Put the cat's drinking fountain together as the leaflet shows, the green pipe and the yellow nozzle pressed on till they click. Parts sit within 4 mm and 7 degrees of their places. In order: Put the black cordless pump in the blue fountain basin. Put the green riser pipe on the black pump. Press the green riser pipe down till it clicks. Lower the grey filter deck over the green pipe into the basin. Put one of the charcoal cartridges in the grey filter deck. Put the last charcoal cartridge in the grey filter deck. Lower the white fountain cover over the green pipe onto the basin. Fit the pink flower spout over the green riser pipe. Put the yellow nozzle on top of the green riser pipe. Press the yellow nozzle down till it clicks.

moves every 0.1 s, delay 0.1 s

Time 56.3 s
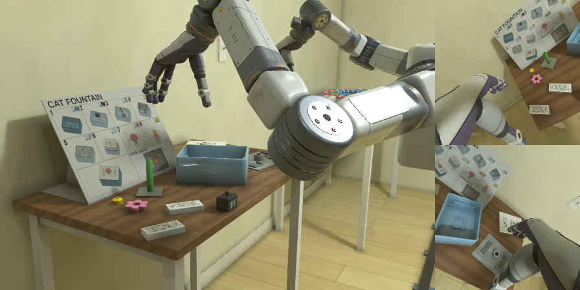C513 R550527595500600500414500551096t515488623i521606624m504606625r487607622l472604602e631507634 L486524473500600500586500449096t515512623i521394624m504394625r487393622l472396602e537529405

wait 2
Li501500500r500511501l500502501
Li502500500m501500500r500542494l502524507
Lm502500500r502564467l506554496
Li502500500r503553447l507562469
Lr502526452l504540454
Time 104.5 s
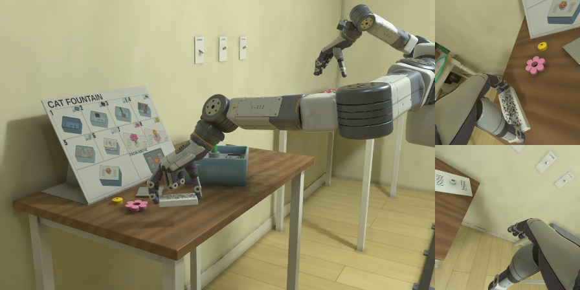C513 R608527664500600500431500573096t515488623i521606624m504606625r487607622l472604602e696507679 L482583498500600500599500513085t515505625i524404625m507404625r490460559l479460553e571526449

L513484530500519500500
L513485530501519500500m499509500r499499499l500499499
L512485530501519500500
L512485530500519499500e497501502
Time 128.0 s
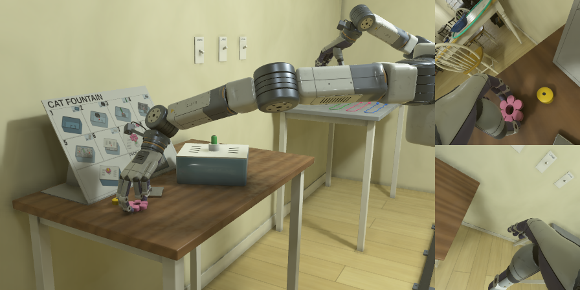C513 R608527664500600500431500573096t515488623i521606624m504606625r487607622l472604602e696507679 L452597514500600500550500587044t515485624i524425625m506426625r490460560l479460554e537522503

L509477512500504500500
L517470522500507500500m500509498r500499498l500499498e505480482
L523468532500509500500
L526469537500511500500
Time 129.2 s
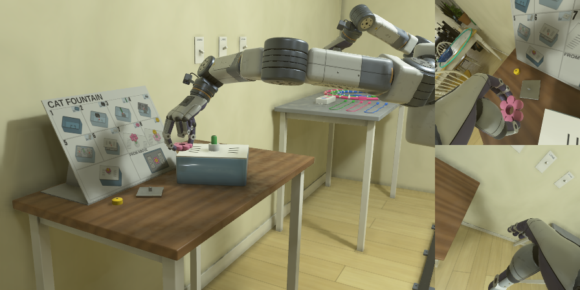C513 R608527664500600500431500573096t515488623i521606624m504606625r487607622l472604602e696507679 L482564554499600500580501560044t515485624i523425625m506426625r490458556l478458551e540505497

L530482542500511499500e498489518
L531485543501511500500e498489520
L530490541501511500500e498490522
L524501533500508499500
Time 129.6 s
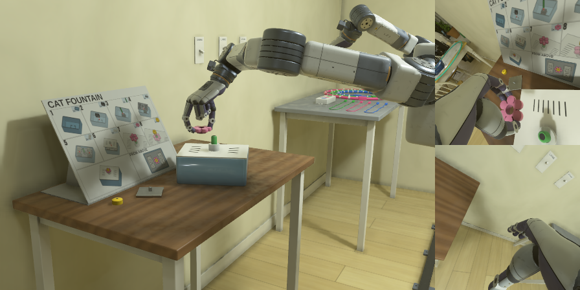C513 R608527664500600500431500573096t515488623i521606624m504606625r487607622l472604602e696507679 L495557573500600500589500546044t515485624i523425625m506426625r490458556l478458551e539501505

L516509523500505499500
L507509511
L502504503
hold
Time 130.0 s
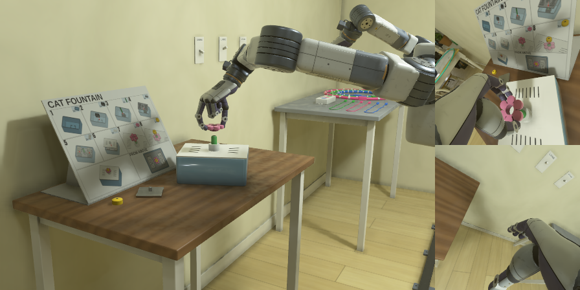C513 R608527664500600500431500573096t515488623i521606624m504606625r487607622l472604602e696507679 L500559581500600500591500541044t515485624i523425625m506426625r490458556l478458551e539501509

hold
L500504500500502500500
L499509500500503500500
L499512500501503501500
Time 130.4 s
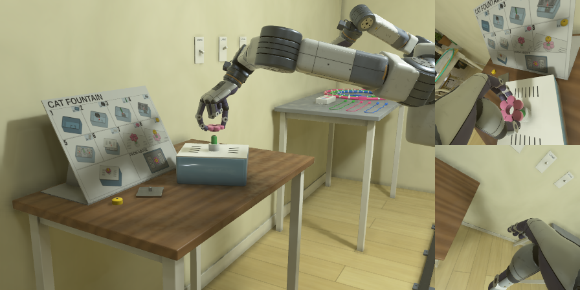C513 R608527664500600500431500573096t515488623i521606624m504606625r487607622l472604602e696507679 L501560581500600500592500539044t515485624i523425625m506426625r490458556l478458551e538502509

L500514500
L500515499500501500500
L500514500
L500512500
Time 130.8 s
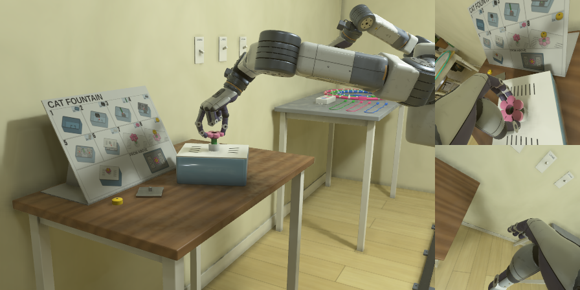C513 R608527664500600500431500573096t515488623i521606624m504606625r487607622l472604602e696507679 L500566581500600501593500537044t515485624i523425625m506426625r490458556l478458551e538504509

L500509500
hold
L500501500
hold
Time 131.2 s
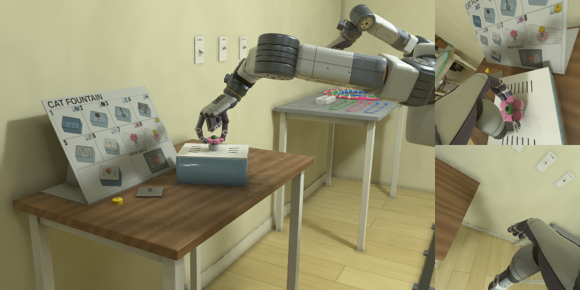C513 R608527664500600500431500573096t515488623i521606624m504606625r487607622l472604602e696507679 L500569581500600501593500537044t515485624i523425625m506426625r490458556l478458551e538505509

hold
Lt500490499i500505499m500505499
L500499500t501500500i500501500m500501500
Lt500502500i500498500m500498500
L500496500t500504500i500496500m500496500
L500486500t500509500i500488500m500487500r500501502l500501501
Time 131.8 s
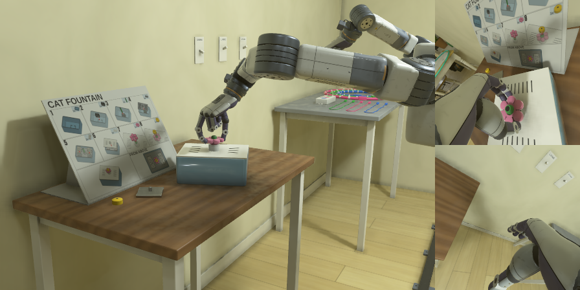C513 R608527664500600500431500573096t515488623i521606624m504606625r487607622l472604602e696507679 L500569581500600501593500537048t515488624i524424625m506425626r490458556l478458551e538505509

L498474498t500510500i500488500m500487500l500501504e503488497
L490466491t500505500i500492500m500491500r500501506l500501503
L480466482500501500500l501502504
L470477473t500498500l501501504
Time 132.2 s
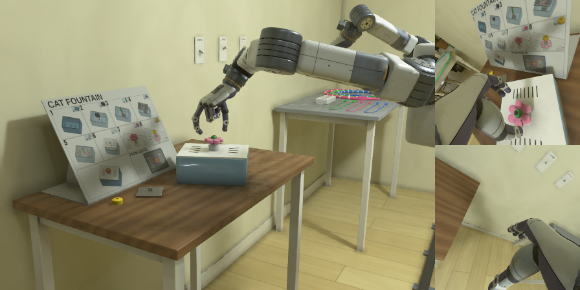C513 R608527664500600500431500573096t515488623i521606624m504606625r487607622l472604602e696507679 L498558578500600501593500537069t515496625i524412625m507412626r490459560l478460554e539501505

L464492468500501500500r500500502l501501504
L461504466r500500502e503506480
L461510466499502500500r500500502e503507482
L462512466r500500502l500500501e502510485
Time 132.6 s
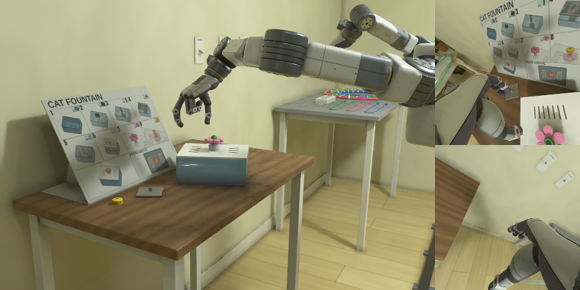C513 R608527664500600500431500573096t515488623i521606624m504606625r487607622l472604602e696507679 L482555565500600501594499535067t515494625i524412625m507412626r490460564l479461559e541504496

L462515466500501501500r500500502e502510487
L462517467500501501500e501510491
L463519468e501509494
L463521468500501501500e500509497
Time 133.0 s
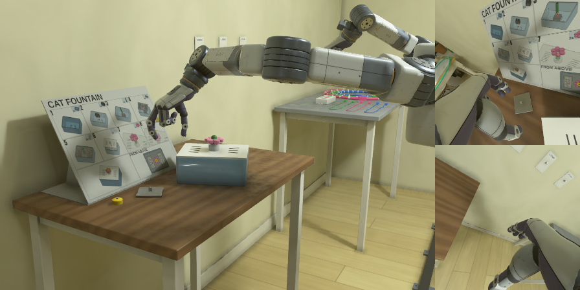C513 R608527664500600500431500573096t515488623i521606624m504606625r487607622l472604602e696507679 L466562551500600500594499533067t515494625i524412625m507412626r490460566l478461559e541508492

L464522468500502501500e499510499
L465523469e497509505
L465525470500501500500
L466526471500501501500
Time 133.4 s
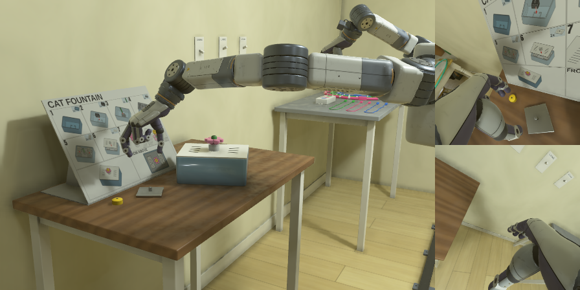C513 R608527664500600500431500573096t515488623i521606624m504606625r487607622l472604602e696507679 L451571537500600500595500531067t515494625i524412625m507412626r490460566l478461559e540512495

L468527473500501501500
L475525479500501501500
L483521486
L492512494
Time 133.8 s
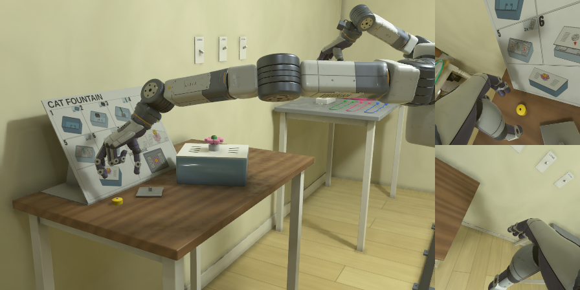C513 R608527664500600500431500573096t515488623i521606624m504606625r487607622l472604602e696507679 L439582526500600500596500529067t515494625i524412625m507412626r490460566l478461559e538519501

hold
L500500501
hold
L500503500t500496500i500505500m500505500
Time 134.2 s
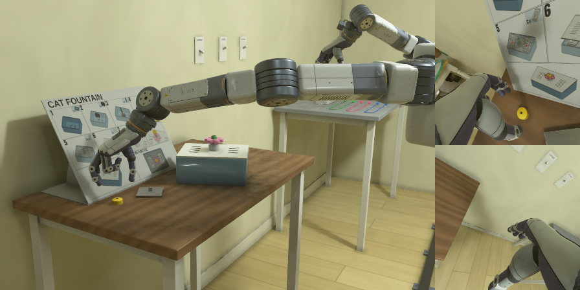C513 R608527664500600500431500573096t515488623i521606624m504606625r487607622l472604602e696507679 L438584525499600500596500529067t515494625i524412625m507412626r490460566l478461559e537519502

L500514500
L501525500t500496500i500505500m500505500
L500528500t500496500i500505500m500505500
L500525500t500496500i500505500m500505500
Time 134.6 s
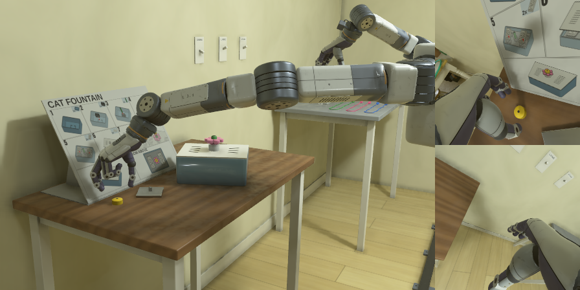C513 R608527664500600500431500573096t515488623i521606624m504606625r487607622l472604602e696507679 L438591525500600500596500529058t515491625i524417625m506417626r490460566l478461559e537523504

L500518501t500496500i500505500m500506500
L500512500t500496500i500505500m500506500
Lt500496500i500505500m500506500
L500502500t500496500i500505500m500506500
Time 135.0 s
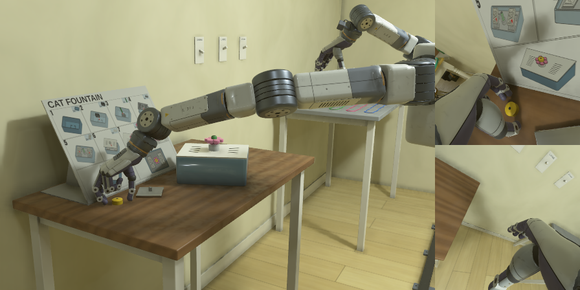C513 R608527664500600500431500573096t515488623i521606624m504606625r487607622l472604602e696507679 L438598525499600500596501530047t515486625i524424625m506424626r490460566l478461559e537526506

Lt500496500i500505500m500506500
Lt500495500i500505500m500506500
Lt500495500i500505500m500506500
Lt500495500i500505500m500506500
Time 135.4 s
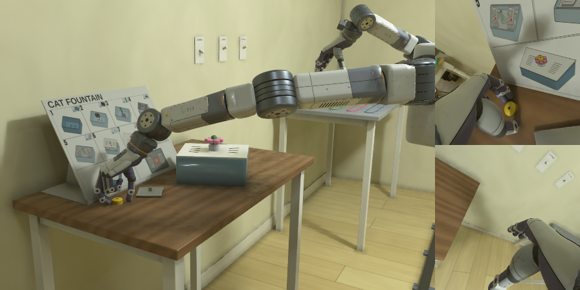C513 R608527664500600500431500573096t515488623i521606624m504606625r487607622l472604602e696507679 L438598525499600500596500529038t515483625i524430625m506431626r490460566l478461559e537527506

Lt500494500i500505500m500506500
Lt500494500i500505500m500506500
Lt500493500i500505500m500506500
Lt500493500i500505500m500506500
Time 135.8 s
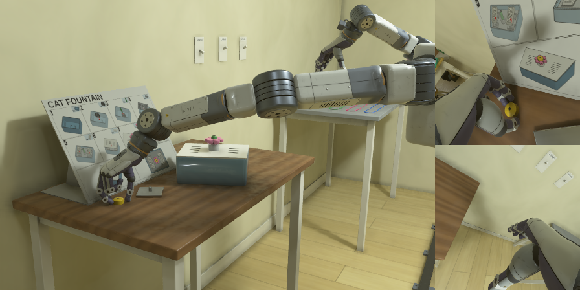C513 R608527664500600500431500573096t515488623i521606624m504606625r487607622l472604602e696507679 L438598526500600500596500529027t515479625i524436626m506438626r490460566l478461559e537527506

Lt500495500i500506500m500504500
Lt500498499i500506500m500501499
Lt500494499i500501500m500503499
Lt500487497i499503498m500506497r500500499l501500499
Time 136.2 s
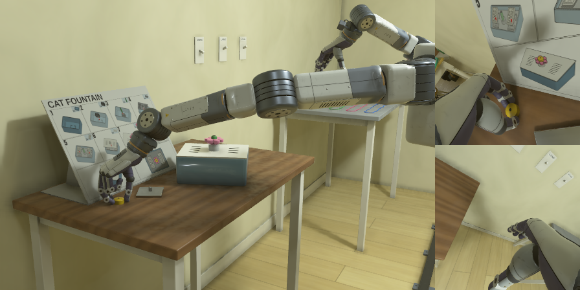C513 R608527664500600500431500573096t515488623i521606624m504606625r487607622l472604602e696507679 L438597525499600500596500530023t515478625i524441626m507441626r490460566l478461559e537527506

Lt501479495i499506497m499509496r500500497l501500497
Lt502475493i498509496m499511495
L501500500t502477494r500500497
L504489503r500500497l501499497e501487492
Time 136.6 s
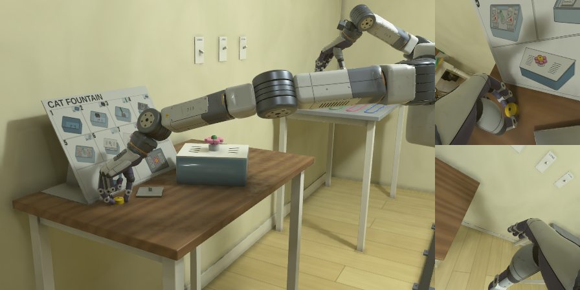C513 R608527664500600500431500573096t515488623i521606624m504606625r487607622l472604602e696507679 L438598526500600500596500529020t515476624i524441625m506441626r490460563l479461557e537526506

L509476508
L519466517r500500497
L528464524r500499497l500500498
L533467529
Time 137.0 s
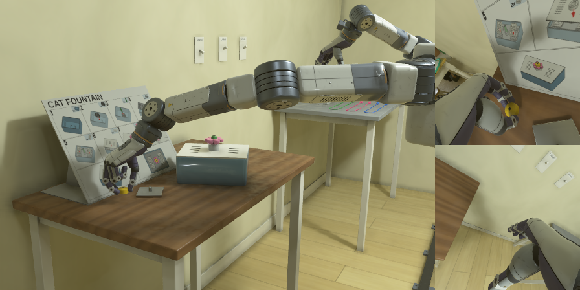C513 R608527664500600500431500573096t515488623i521606624m504606625r487607622l472604602e696507679 L443587531499600500596501530020t515475625i524440625m506441626r490460560l479460554e539517497

L536471532500500499500t501479494r500499497l500500498
L537474533e504487490
L538476533e503486495
L539477534r500499499l500499499
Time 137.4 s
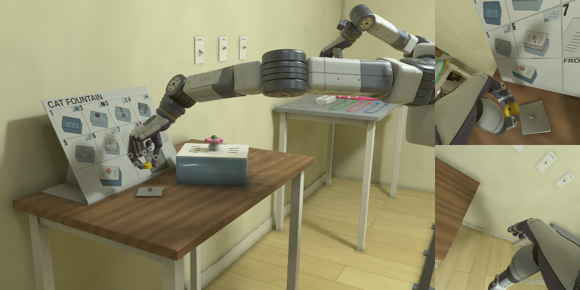C513 R608527664500600500431500573096t515488623i521606624m504606625r487607622l472604602e696507679 L459575544499600500596501530020t515475625i524440625m506441626r490459557l479460552e541511492

L539479535
L539481535
L540482536r499499499l500499499e498490511
L540483536e498487514
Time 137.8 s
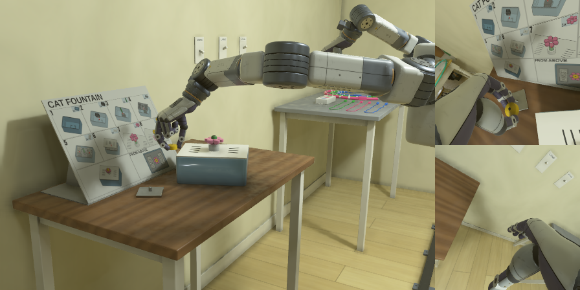C513 R608527664500600500431500573096t515488623i521606624m504606625r487607622l472604602e696507679 L475566558499600500596501530020t515475624i524440625m506441626r490458556l478459551e541507494

L540484536e498487516
L540487536e497489520
L539490535e497490522
L533496529e497494521
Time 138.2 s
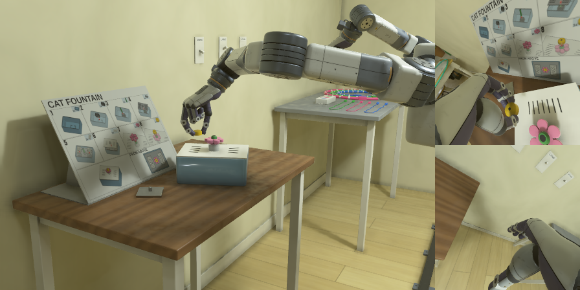C513 R608527664500600500431500573096t515488623i521606624m504606625r487607622l472604602e696507679 L493560574499600500596501530020t515475624i524440625m506441626r490457556l478458551e539502502

L524502521e498497516
L513504511e499498509
L504502503
hold
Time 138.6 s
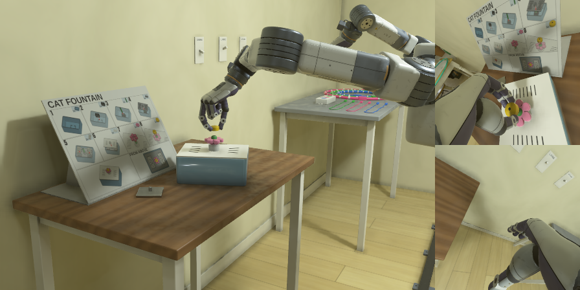C513 R608527664500600500431500573096t515488623i521606624m504606625r487607622l472604602e696507679 L501560581500600500595500530020t515475624i524440625m506441626r490457556l478458551e539501507

hold
L499504500
L498508500
L498510499
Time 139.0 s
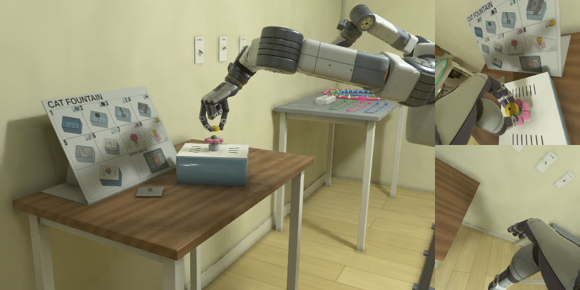C513 R608527664500600500431500573096t515488623i521606624m504606625r487607622l472604602e696507679 L501561581500600500596500530020t515475624i524440625m506441626r490457556l478458551e539502507

L499509500500501501500
L500509500
L500508500500500500500
hold
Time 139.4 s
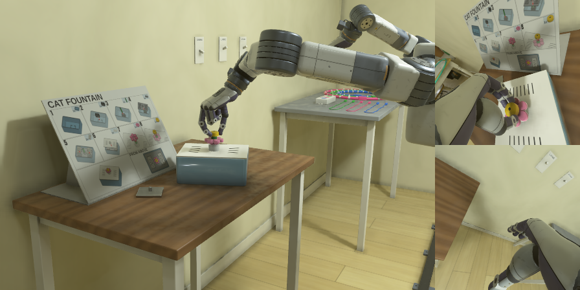C513 R608527664500600500431500573096t515488623i521606624m504606625r487607622l472604602e696507679 L501565581499600500596501529020t515475624i524440625m506441626r490457556l478458551e538504507

L500502500
L500500500
hold
Lt500479494
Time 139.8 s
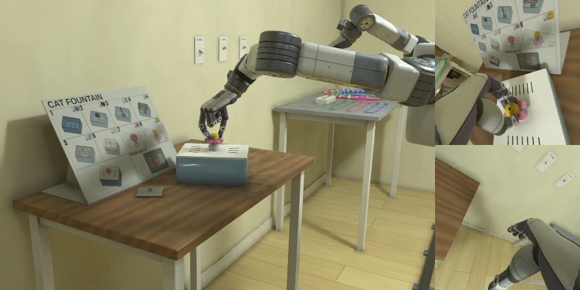C513 R608527664500600500431500573096t515488623i521606624m504606625r487607622l472604602e696507679 L501566581499600500596501529020t515475624i524440625m506441626r490457556l478458551e538504507

hold
Lt500489498i499505499m500506498
L500499500t501500500i500500501m500501500
Lt501502500i500498500m500498500
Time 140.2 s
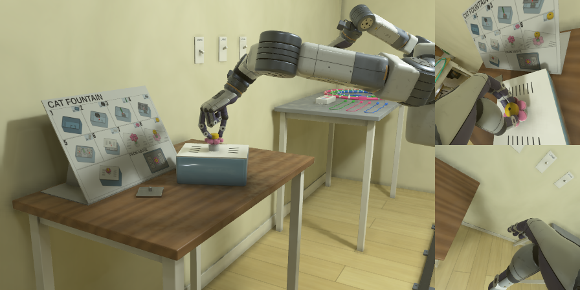C513 R608527664500600500431500573096t515488623i521606624m504606625r487607622l472604602e696507679 L501566581499600500596501529021t515476625i524440626m506440626r490457556l478458551e538504507

L500499500t500504499i500496499m500496499
L499497500t500509499i500487499m500485499r500501502l500501501
L499493500t500510500i500484500m500482499r501503503l501502505
L496490498t500504500i500488500m500488500r500502506l500501504
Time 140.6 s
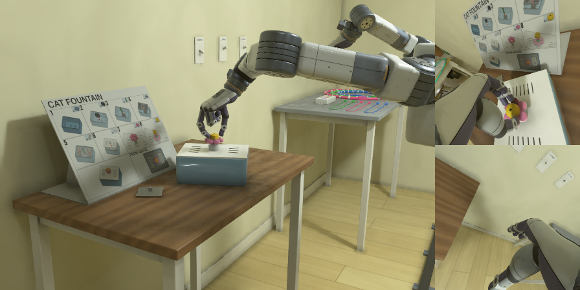C513 R608527664500600500431500573096t515488623i521606624m504606625r487607622l472604602e696507679 L500564581499600500596501529041t515484624i524429625m506428625r490459557l478459552e538503507

L491489497t500499500i500496500r500501504l501502504
L487492496500500499500t500496500r500500503l501501504
L487498496m500501500r500500502l501501504
L490503496r500500502
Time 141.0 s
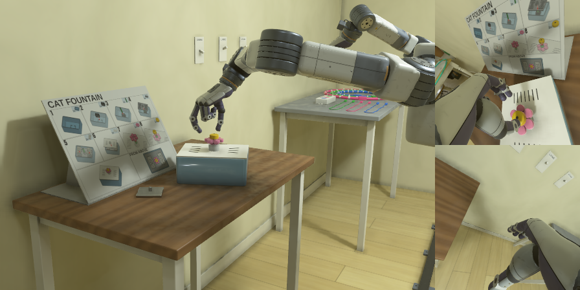C513 R608527664500600500431500573096t515488623i521606624m504606625r487607622l472604602e696507679 L496561579500600500596500529044t516483624i524424625m506424625r490460562l479461557e539503506

L495507498r500500502
L499509500r500500502l500500501
L500511501r500500502e500500501
L500514500r500500502
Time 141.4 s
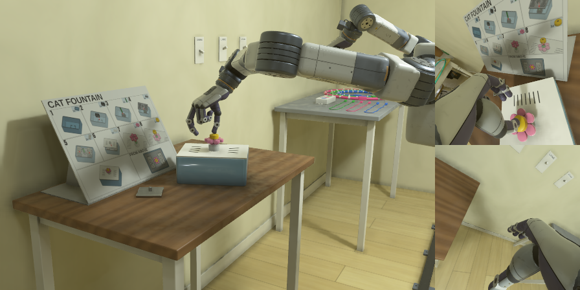C513 R608527664500600500431500573096t515488623i521606624m504606625r487607622l472604602e696507679 L495563579500600501596500529043t515482624i524424625m506424625r490460565l478461559e538504506

L499518499
L499520499t500501501
hold
L498516498
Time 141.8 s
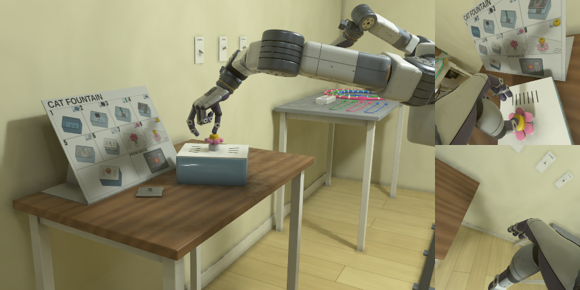C513 R609526664500600500431500573096t515488623i521606624m504606625r487607622l472604602e696507679 L495563580501600502596499529041t514480623i524424625m506424625r490460566l478461559e538504506

L498509498t501504502
L498503498t501504502
L499498499t501504501
L500495500
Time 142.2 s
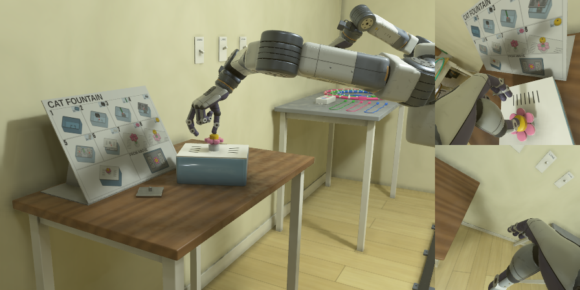C513 R608527664500600500431500573096t515488623i521606624m504606625r487607622l472604602e696507679 L494563579501600501596498529043t515482625i524424625m506424625r490460566l478461559e539504505

hold
Lt500499499
hold
hold
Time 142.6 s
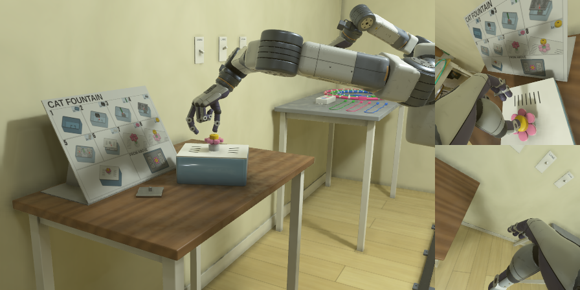C513 R608527664500600500431500573096t515488623i521606624m504606625r487607622l472604602e696507679 L494562579500600500596500529044t516483624i524424625m506424625r490460566l478461559e539503506

hold
L500489498t499506500i500493500m500494500
L500478495t499518500i500481500m500482500
L501471485m500482500e505491484
L501470473t500513500e507493474
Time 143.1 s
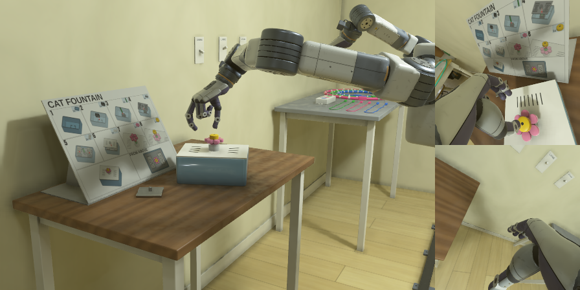C513 R608527664500600500431500573096t515488623i521606624m504606625r487607622l472604602e696507679 L494556578500600500596500529065t515493625i524413626m506413626r490460566l478461559e540501502

L501473464e509499465
L501478459e510505463
L501482457500500500500e511509463
L501485460
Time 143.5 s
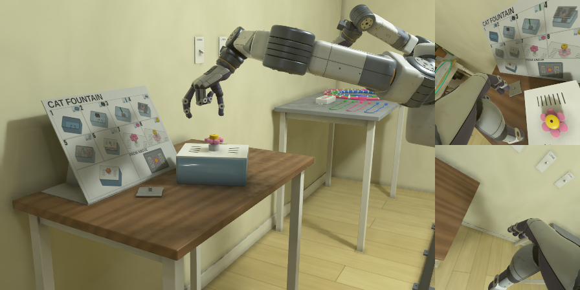C513 R608527664500600500431500573096t515488623i521606624m504606625r487607622l472604602e696507679 L495545562500600500596500529081t515501624i524406625m506405625r490460566l478461559e544502487

L501491467
L500497476
L500500488
hold
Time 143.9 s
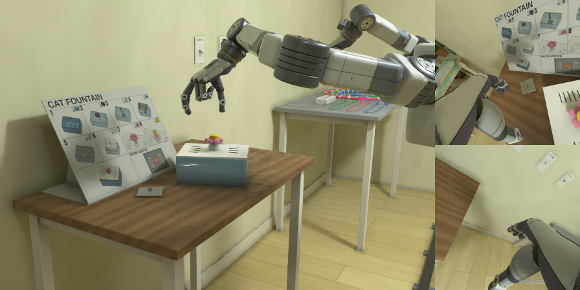C513 R608527664500600500431500573096t515488623i521606624m504606625r487607622l472604602e696507679 L495542549500600500596500529081t515502624i524406625m506405625r490460566l478461559e547507478

L500500500
hold
hold
hold
